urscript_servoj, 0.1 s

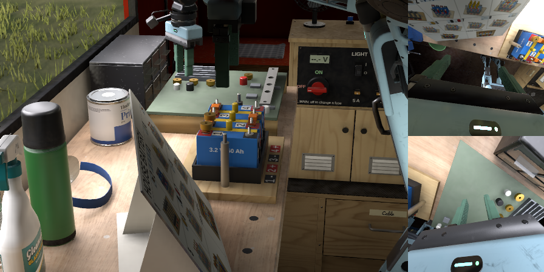R joints 117 40 -98 78 97 -87 -5, 578 -279 148, 1 1 -100, 68 -74 0, 36. L joints 3 126 36 111 -51 92 -142, 375 339 345, 0 0 -100, 0 -100 0, 110. Torso joints 468. Base. Camera 229 1389 669, 16 -91 -39, -99 -17 -2
servoj([2.0369, 0.6971, -1.7175, 1.3554, 1.6906, -1.5268, -0.0950]) # right
rq_move(171) # right
servoj([0.0587, 2.2073, 0.6343, 1.9337, -0.8934, 1.6011, -2.4785]) # left
rq_move(0) # left
set_torso([0.468])
set_base([0.000, 0.000, 0.0000])

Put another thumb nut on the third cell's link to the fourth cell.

servoj([2.0150, 0.7173, -1.7189, 1.1975, 1.6881, -1.5276, -0.6034]) # right
servoj([0.0607, 2.2070, 0.6344, 1.9339, -0.8930, 1.6027, -2.4784]) # left
set_base([0.000, 0.000, -0.0001])
